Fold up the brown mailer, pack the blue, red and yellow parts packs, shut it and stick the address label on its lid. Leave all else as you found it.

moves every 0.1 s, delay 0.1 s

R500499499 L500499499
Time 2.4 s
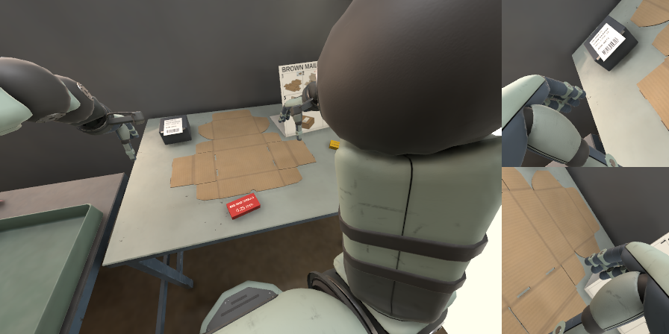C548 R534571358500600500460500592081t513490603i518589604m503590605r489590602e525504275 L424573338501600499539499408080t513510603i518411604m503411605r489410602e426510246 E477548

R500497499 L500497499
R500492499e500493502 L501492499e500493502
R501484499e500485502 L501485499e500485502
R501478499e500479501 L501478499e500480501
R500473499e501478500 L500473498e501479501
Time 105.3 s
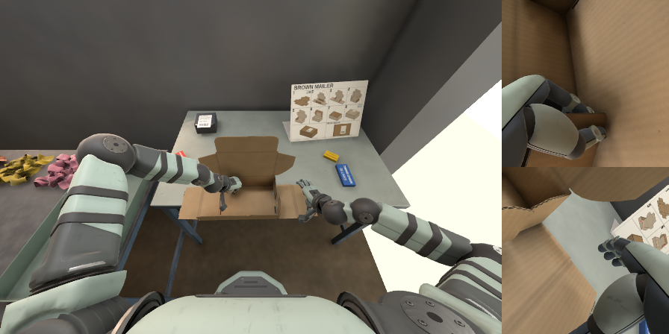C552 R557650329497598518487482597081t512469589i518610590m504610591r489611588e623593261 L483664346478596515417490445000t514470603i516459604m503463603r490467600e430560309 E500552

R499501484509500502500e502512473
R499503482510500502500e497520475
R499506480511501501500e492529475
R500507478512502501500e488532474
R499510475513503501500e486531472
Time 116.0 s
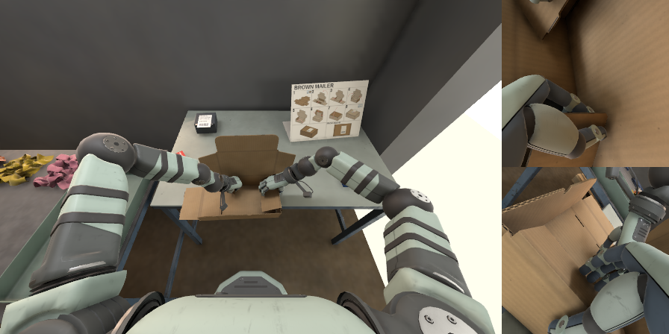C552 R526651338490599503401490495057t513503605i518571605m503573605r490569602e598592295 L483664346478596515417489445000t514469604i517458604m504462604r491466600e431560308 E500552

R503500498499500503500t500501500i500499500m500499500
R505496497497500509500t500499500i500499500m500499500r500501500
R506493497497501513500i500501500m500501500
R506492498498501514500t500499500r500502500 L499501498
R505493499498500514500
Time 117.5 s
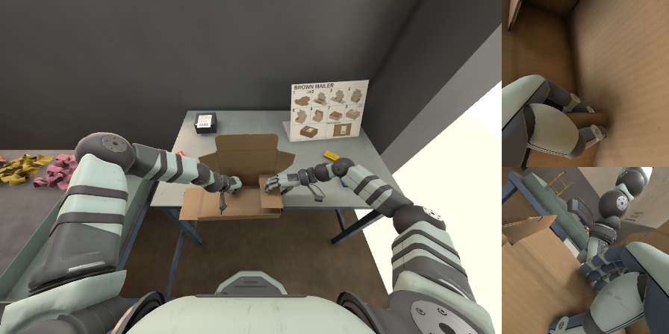C552 R529646337450587498413450497059t513502605i518573605m503574605r490571602e605598286 L483664346478596515417489445000t514469604i517458604m504462604r491466600e430560308 E500552

Rt500504500
hold
R498499499
hold
hold
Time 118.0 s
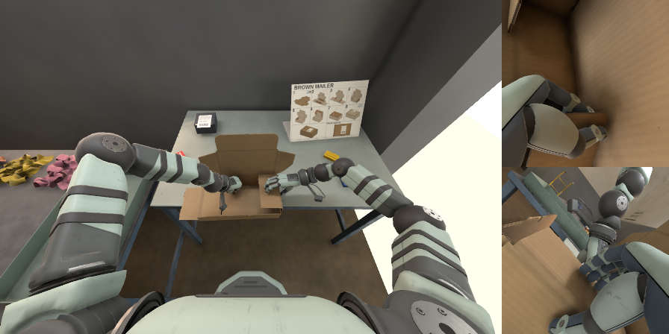C552 R529646337450587498413450497057t513504605i518573605m503574605r490571602e605598286 L483664346478596515417489445000t514469604i517458604m504462604r490465600e430560308 E500552

hold
R498501499500500495500t500502500
R497502499501500490500
R496503499501500487500
R496504499501500487500
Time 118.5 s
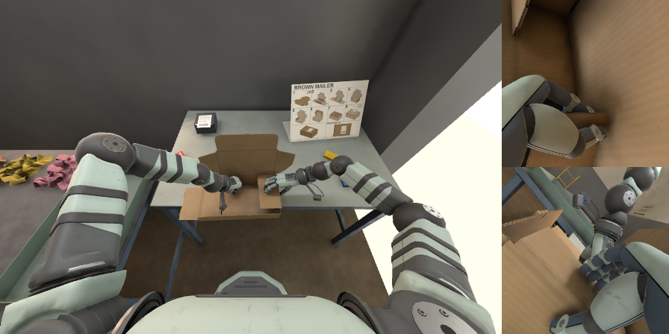C552 R528647337458591498409458496056t513505605i518573605m503574605r490571602e604597287 L483664346478596515417489445000t514469604i517458604m504462604r490465600e430560308 E500552

R496505499501500487500t500499500
R497506499500500487500
R497505499500500487500
R497506499501500487500
R497506499501500487500t500501500e488498510
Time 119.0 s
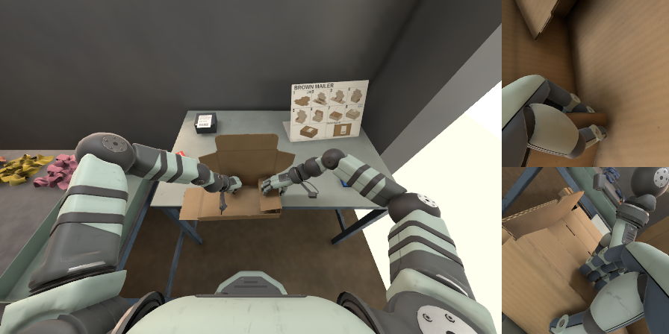C552 R527650337481598499402481496057t513504605i518573605m503574605r490571602e601593292 L483664346478596515417489445000t514469604i517458604m504462604r490465600e431560308 E500552

R497506499501500487500
R497507499501500487500
R498508498501500488500
R500507498500500492500
hold
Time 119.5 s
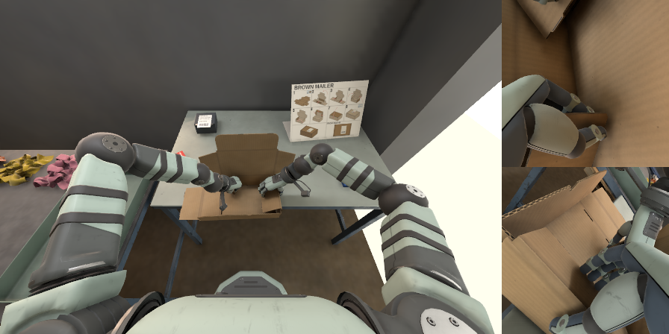C552 R527652337501600501400501496057t513505605i517573605m503575604r490571602e596590297 L483664346478596515417489445000t514469604i517458604m503462604r490465600e431560308 E500552

hold
R503506498t500503500i500496501m500498501r500498500
R505507498t500505500i500494501r500497500
R506508498i500494500r500499500
R507510498499501499500r500499500 Lr501503499
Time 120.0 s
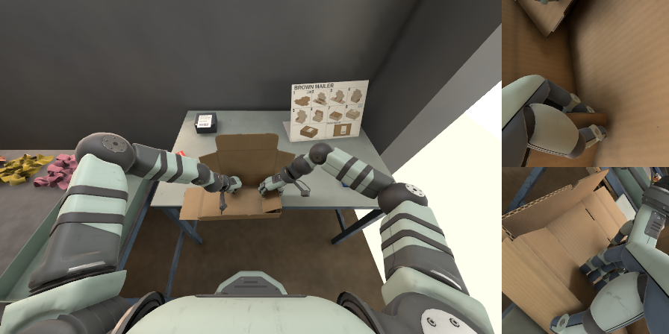C552 R527652337502600501400502496055t513506605i517573605m503575605r490570602e596590297 L483664346478596515417489445000t514469604i517458604m503462604r490465600e431560308 E500552

R508510498
R509511498
R509512498r500499500
R510512498499501498500
Rr500499500
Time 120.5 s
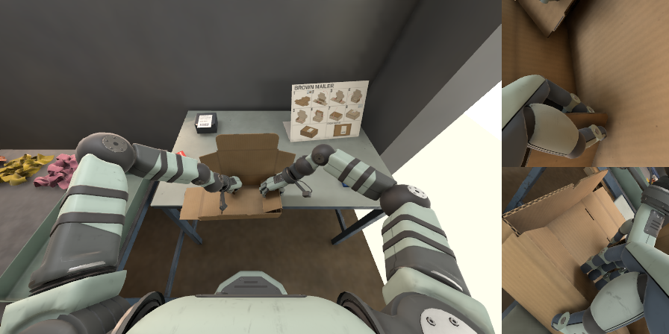C552 R528652338500600501400500496055t513508605i518575605m503577605r490572602e597590297 L483664346478596515417490445000t514469604i517458604m503462604r490465601e431560309 E500552

hold
Rr500499500
hold
R508511498498500497500
R507508497498499499500t500499500i500494501r500499500 L501502500
R506504495498498502500t500496500i500497501m500497501r500501500 L501503500
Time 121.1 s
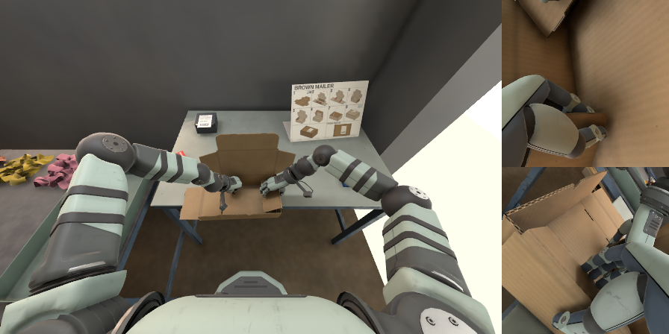C552 R529653338498600501400498496055t513509605i517576605m503578605r490573602e598591296 L484664346478596515417490445000t514469604i517458604m503462604r490465601e431560309 E500552

R504500494498497505500t500494499i500499500r500502500 L500505500
R502496494498496506500i501499500m501497500r500503500 L499505499
R500493495499495506500m501497500 L498506498
R499492497499496506500i501498501m501497500r500501500 L498508498
R499494499500498505500
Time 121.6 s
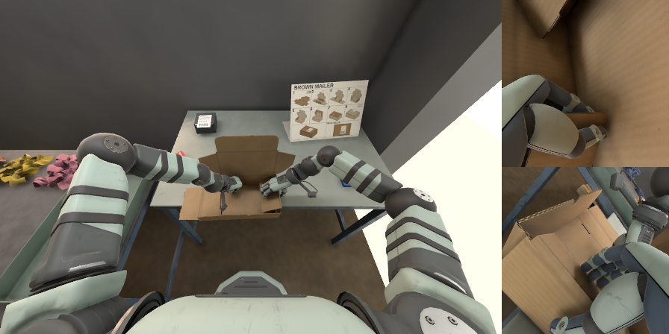C552 R528650335487599498401487489060t513503604i518576605m503576605r489576602e599591295 L483664346478596515417490444000t514469604i517459604m504462603r491466600e431560308 E500552

R499498499500499502500 Li500514493
Lt503472486m501506497r500499500
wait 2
R500500500
hold
R501501501
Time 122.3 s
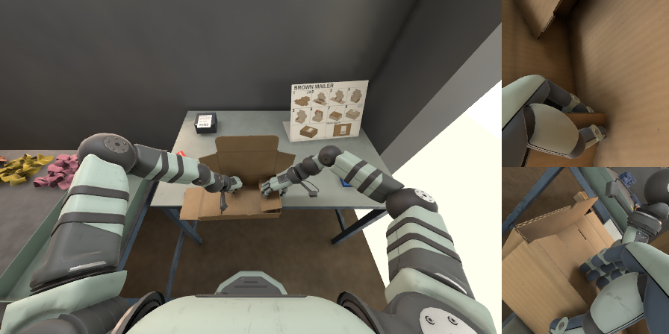C552 R528649335484599498402484488059t513503604i518575606m504575605r489576602e599591294 L484664347478596515418490444000t514469604i516459604m503462604r491465600e431560309 E500552

Ri500499499
Rm500500499
hold
Ri499500500
hold
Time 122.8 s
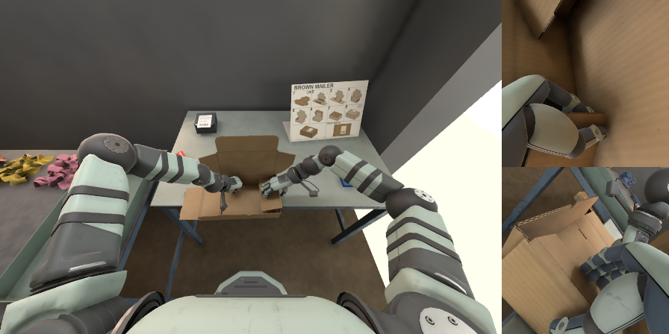C552 R528650336484599498402484488059t513503604i518575605m504575605r489576602e599591295 L484664347478596515418490444000t514469604i516459604m503462604r491465600e431560309 E500552

Ri500500501
Ri501513498
Ri502513497
Ri502513497
Ri502513496m500500501
Ri502513495
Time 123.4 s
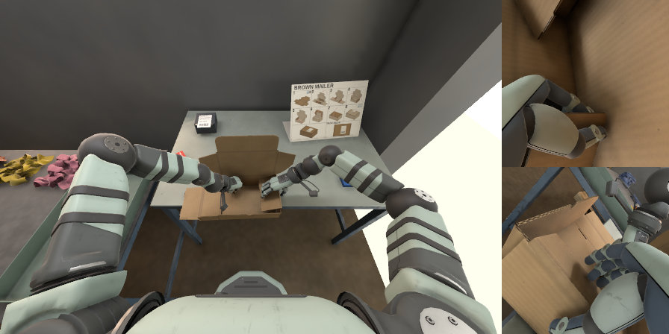C552 R528650336484599498402484488067t513503604i519590602m504575604r489576602e599591295 L484664347478596515418490444000t514469604i516459604m503462604r491465600e431560309 E500552

Ri502512494
Ri501510494
Ri501509494
Ri501509494
Ri501508493
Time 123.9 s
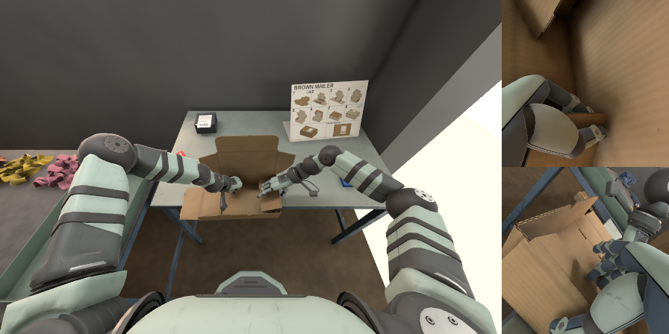C552 R528650336484599498402484488076t513503604i522607594m504576605r489576602e599591295 L483664347478596515418490444000t514469604i516459604m503462604r491465600e431560309 E500552

Ri501506494
Ri501505495
R499500496500497501500i501507493
R498500490499493503500
R498500486499489503500
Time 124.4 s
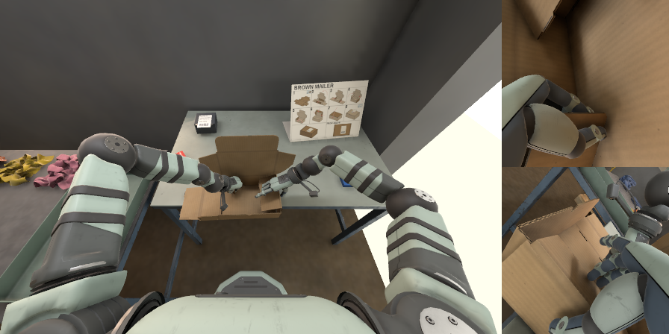C552 R528650335483599497403483485081t513503604i523618584m504576605r489576602e599591294 L484664347478596515418490444000t514469604i516459604m503462604r491465600e431560309 E500552

R500500484499487501500e494500504
R501500484499486500500
R501500484500486500500
R501500484500486500500e494490509
R501500484500486500500e495485509
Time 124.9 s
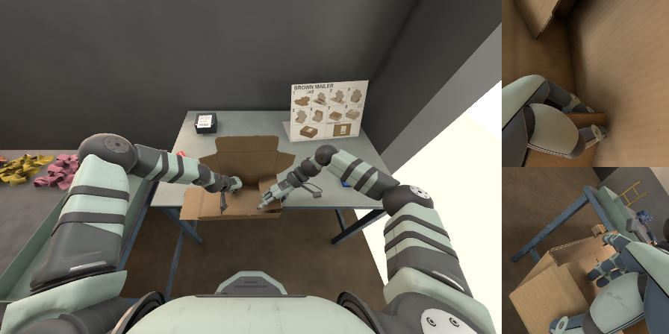C552 R528650326482598492409481463081t513503604i523620582m503576605r489576602e598590296 L484664347478596515418490444000t514469604i516459604m503462604r491465600e431560309 E500552

R501502488501489497500e494486509
R499505493504494492500e494489507
R498505497505498491500
hold
R500501500
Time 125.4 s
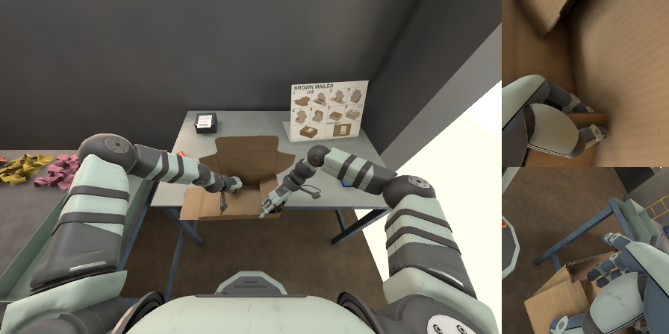C552 R529651322492600495414491450081t513503604i523620582m504576605r489576602e596584299 L484665347478596515418490444000t514469604i516458604m503462604r491465600e431560309 E500552

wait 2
Ri498495506
Ri497496505
hold
Ri498494506
Ri498493507
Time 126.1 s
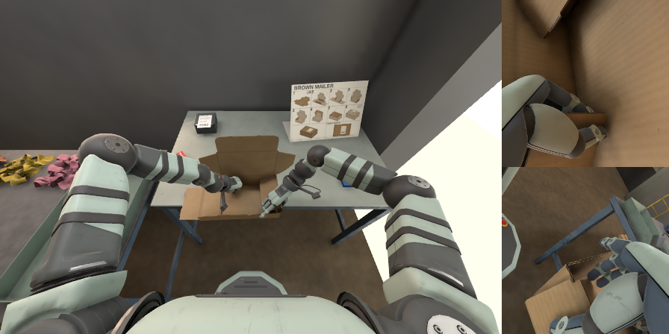C552 R529651322492600495414491450080t513503604i521616586m504576605r489576602e596584299 L484665347478596515418490444000t514469604i516458604m503462604r491465600e431560309 E500552

Ri499492507
Ri499492506
Ri499493505
Ri499492505
hold
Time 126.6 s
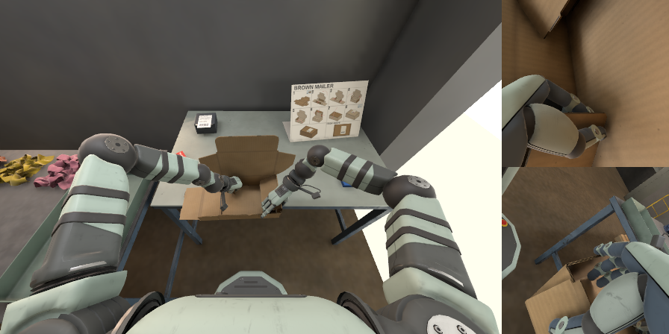C552 R529651322492600495414491450075t513503604i519606595m504576605r489576602e596584299 L484665347478596515418490444000t514469604i516458604m503462604r491465600e431560309 E500552

Ri499494504
hold
hold
Ri499499500
Rm500499500
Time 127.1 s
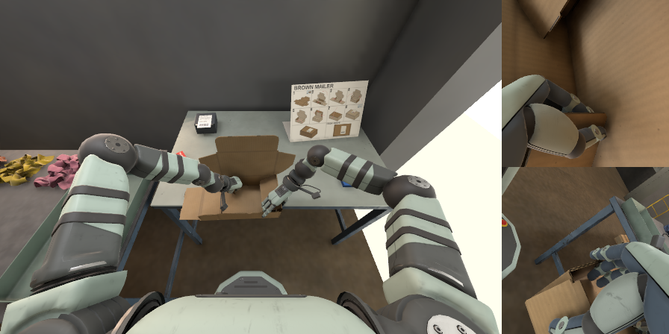C552 R529651322492600495414491450072t513503604i518599600m504576605r489576602e596584299 L484665347478596515418490444000t514469604i516458604m503462604r491465600e431561309 E500552

Ri499497502m500489500r500489500
Rm500490500r499490501
Rr499490501
Ri499498501m500497500r500491500
Ri499497501m500499500r501490500
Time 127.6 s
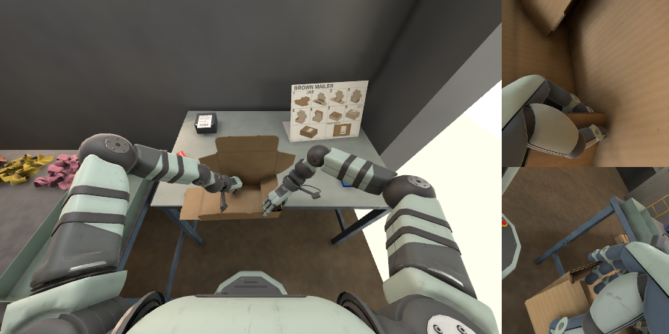C552 R529651322492600495414491450067t513503604i518596601m504569606r489565603e596584299 L484665347478596515418490444000t514469604i516458604m503462604r491465600e431561309 E500552

Rr501491499
Ri499497501
Ri500497501m500494499r500495499
Ri500497502r500493499
Ri500497502m500494500r500492499
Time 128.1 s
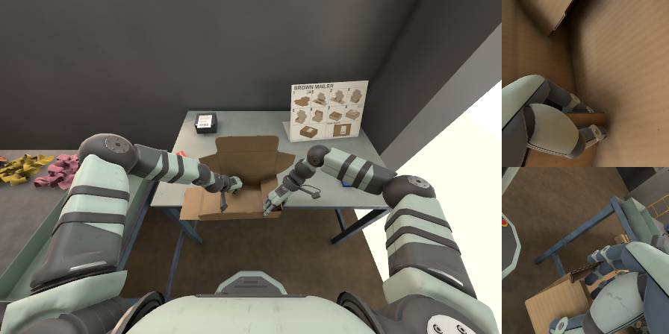C552 R529651322492600495414491450065t513503604i517593602m504567605r489556602e596584299 L484665347478596515418490444000t514469604i516458604m503462604r491465600e431561309 E500552

Ri499497501m500496500r501493499
Ri499496501m500495499r501496499
Rm500495499r501499499
Rm500495499r500503500
Ri500502499r500508500
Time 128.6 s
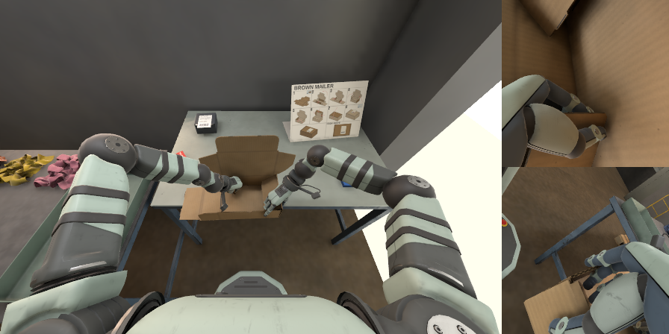C552 R529651322492600495414491450059t513503604i517588605m503561605r490550601e596584299 L484665347478596515417490444000t514469604i516458604m503462604r491465600e431561309 E500552

R501502500500500499500r499505501
R500504499i499503499m500497500r500502500
R499506499500500498500i499504499m500498500r500499500
R499507498501500498500i499503499m500499500
R499506498i499501500m501501501
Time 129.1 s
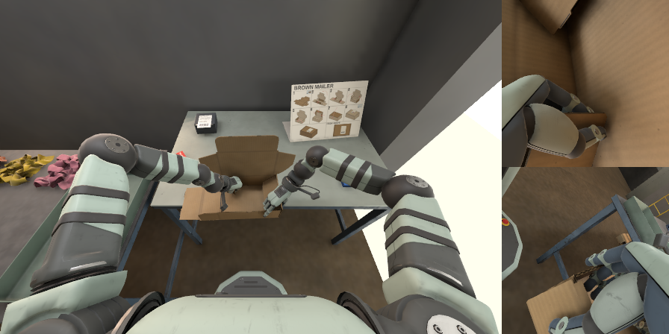C552 R528653322494600495414492450058t513503604i517590604m503559605r490556602e595584300 L484665347478596515418490444000t514469604i516459604m503462604r491465600e431561309 E500552

R499506498501500498500i499499500
R499506498i500499500
hold
R499503499
Ri499499501
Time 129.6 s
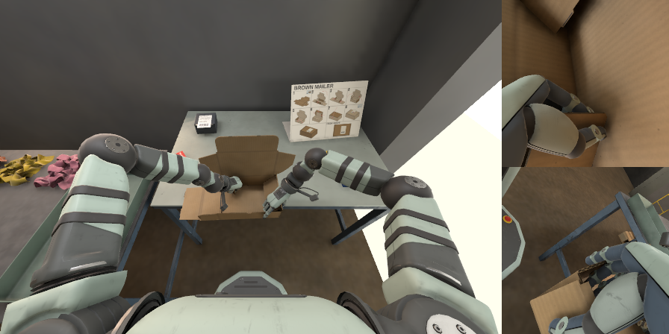C552 R528654321495600496413494450060t513503604i518591603m503560606r490555602e595585300 L483665347478596515418490444000t514469604i516458604m503462604r491465600e431561309 E500552

hold
Ri499498501m500493500r500492499
Rm500494501r500488495
Ri499496501r500488495
Rt499501500r501489494
Rt499502501r501490493
Rt500501500i499500500m500497500r502490493
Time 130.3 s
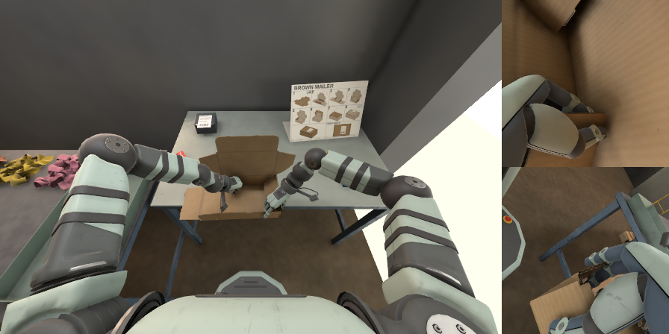C552 R528654321495600496413494450056t513503604i518588604m503555607r490541596e595585300 L484665347478596515418490444000t514469604i516458604m503462604r491465600e431561309 E500552

Ri499501500m500497501r502490493
Ri499501500m500496500r502493495
Rt499501500m500496500r501496497
Ri499498501m500496500r500498498
Rr500499499
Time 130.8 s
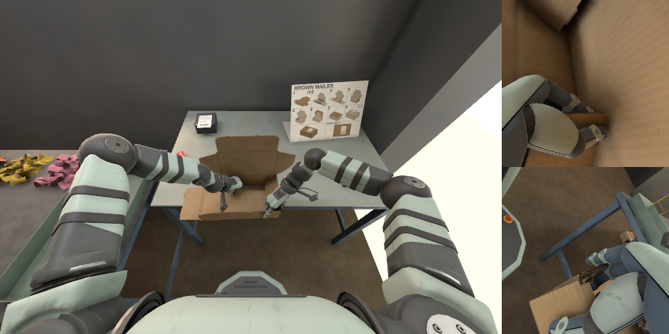C552 R528655321496600496413494450055t513503604i517590604m503550607r491535592e595585300 L484665347478596515417490444000t514469604i516458604m503462604r491465600e431561309 E500552

Ri500497501m500498500
hold
R500501500m500497499r500497498
R499503500501500499500i500501500m500496499r500496496
R498504500501500498500m500495499r500495495
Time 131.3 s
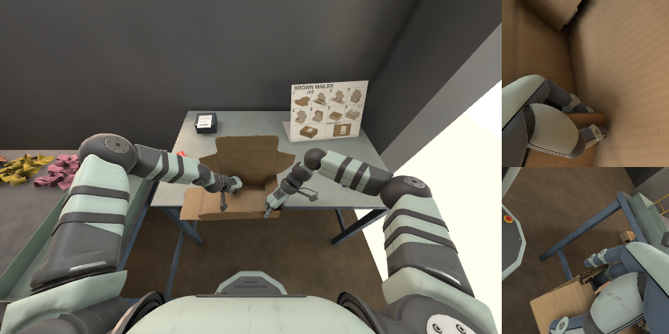C552 R528655321496600497413495450053t513503604i517587605m503549608r491534591e595585300 L484665347478596515417490444000t514469604i516458604m503462604r491465600e431561309 E500552

R498504501501500498500m500496500r500495496
R497504501501500498500
R497505501501500498500r500498498
R497504500501500498500
R498503500m500498500r500498498
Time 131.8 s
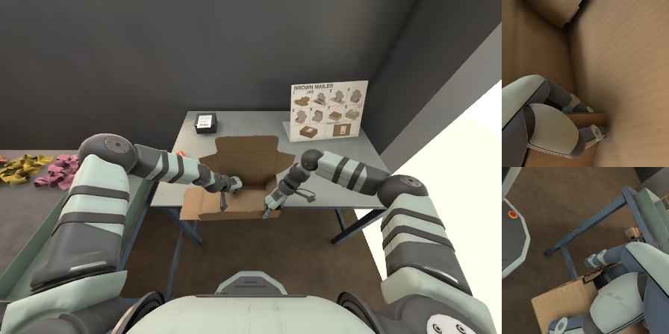C552 R527656321500600499413499450052t513502604i517588605m503545608r491529586e593585301 L483665347478596515418490444000t514469604i516458604m503462604r491465600e431561309 E500552

Rm500497500r499497496
Rm500496499r499496496
R498502500m500496499r499497496
Rr499496495
hold
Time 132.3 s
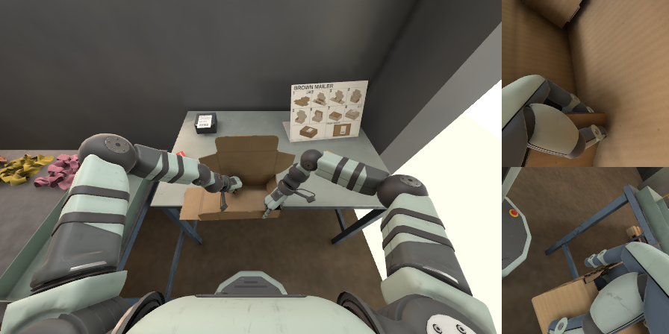C552 R527656321500600499413500450051t513502604i517588605m503543608r490526582e593585301 L483665347478596515418490444000t514469604i516458604m503462604r491465600e431561309 E500552

Rt498502500i501507497m500497500r501508508
Ri502506498r501508509
Ri503506498m500497500r501508509
Rt498501500i502505497r501507507
Ri501505497r501505505
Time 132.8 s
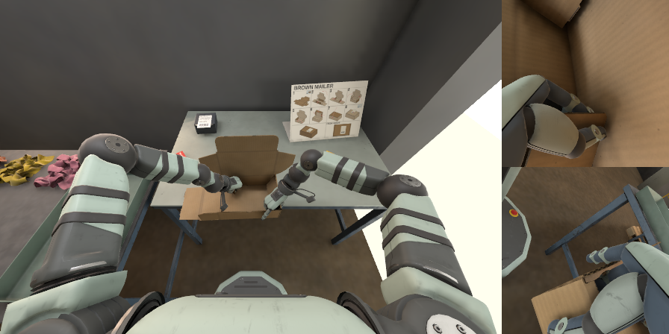C552 R527656321500600499413500450053t513502604i519594602m502542609r491532588e593585301 L483665347478596515418490444000t514469604i516458604m503462604r491465600e431561309 E500552

Ri500505497r501503504
Rt497501500i500506497m500498500r500502503
Rt497500500r500502503
hold
hold
